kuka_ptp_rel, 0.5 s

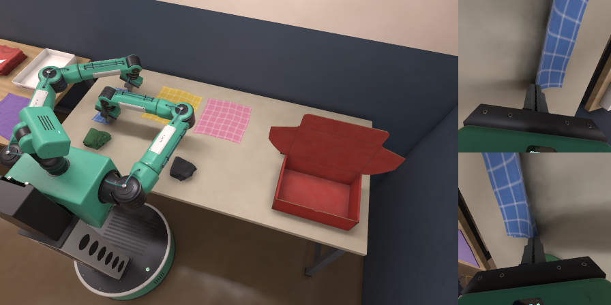R joints 94 11 -89 104 93 -68 94, 471 144 864, 0 39 -92, -1 -92 -39, 2. L joints 101 15 -104 68 90 -102 -130, 704 141 861, -1 39 -92, 1 92 39, 2. Torso joints 463. Base. Camera -249 -738 2019, 52 15 -84, 30 -95 1

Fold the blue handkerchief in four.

R: PTP_REL {A1 -3.54, A2 5.71, A3 -0.19, A4 4.50, A5 -3.09, A6 4.70, A7 -1.28}
R: GRIP(2.1)
L: PTP_REL {A1 -0.99, A2 -5.11, A3 -2.76, A4 -3.30, A5 -0.69, A6 -0.97, A7 1.36}
L: GRIP(2.2)
